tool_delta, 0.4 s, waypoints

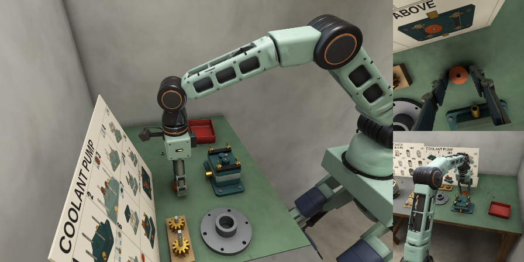R -59 495 494, 0 100 0, -22 0 97, 52. Base. Camera 522, -1 54 84, 100 2 0

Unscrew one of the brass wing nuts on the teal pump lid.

R475497425500500553468 B500500500
